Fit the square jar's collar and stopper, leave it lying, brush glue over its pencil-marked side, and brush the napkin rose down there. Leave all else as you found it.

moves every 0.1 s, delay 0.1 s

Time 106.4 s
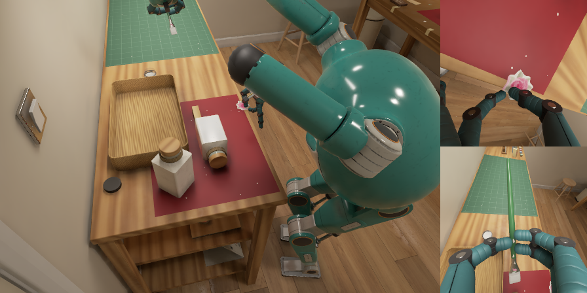C547 R454603500493569572595484526002t500489630i512508631m488508630e527572483 L526684475468588535441453565045t500501640i512397628m488481649e516592398

Lt500496499m500507498
Lt500494498m500507498
Lt500493496m500506498
Lm500506498
Lm500506498
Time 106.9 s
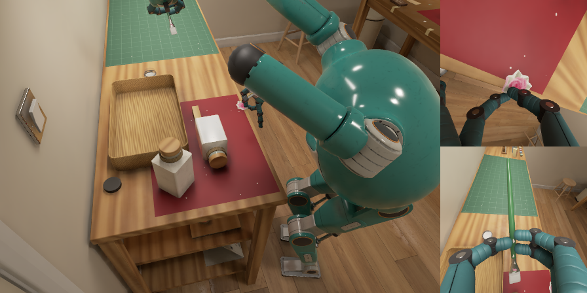C547 R454603500493569572595484526002t500489630i512508631m488508630e527572484 L525683475468588535441452565038t500498640i512397628m488490647e516592398

hold
hold
R500500500 Lt500495497
Lt500496497
hold
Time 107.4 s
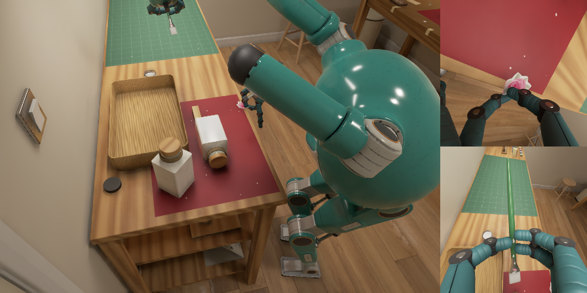C547 R454603500493569572595483526002t500489630i512508631m488508630e527572484 L525683475468588535441452565037t500498639i512397628m488491646e516592398

hold
hold
L500501499t500495497
L500498499t500494496
L500496500t500494496
